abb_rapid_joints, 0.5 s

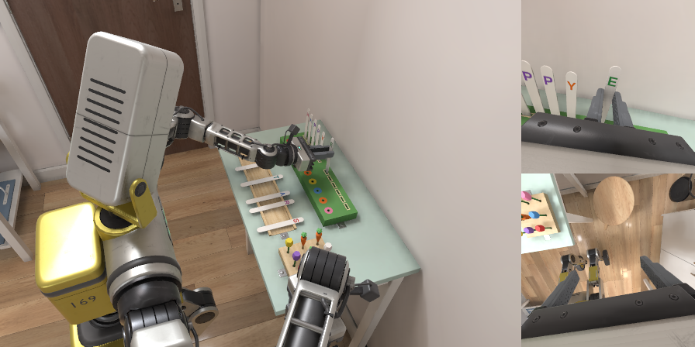R joints -11 115 35 127 122 -92 48, 297 -286 262, 0 0 -100, 0 -100 0, 110. L joints 57 51 -76 96 -16 -40 92, 644 241 128, 98 -7 -17, -7 -100 1, 17. Torso joints 349. Base. Camera 114 -502 947, 26 64 -72, 93 -37 1
T_ROB_R: MoveAbsJ [-11.2,114.6,34.7,127.4,122.4,-91.5,47.9], vmax, fine, tool0;
T_ROB_R: g_MoveTo 110.0;
T_ROB_L: MoveAbsJ [57.4,50.6,-75.6,95.8,-16.5,-39.8,92.5], vmax, fine, tool0;
T_ROB_L: g_MoveTo 17.1;
Set_torso [349.3];
Set_base [0.0,0.0,0.0];

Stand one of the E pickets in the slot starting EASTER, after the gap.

T_ROB_L: MoveAbsJ [55.3,49.7,-75.0,94.2,-19.3,-39.0,94.2], vmax, fine, tool0;
T_ROB_L: g_MoveTo 0.0;
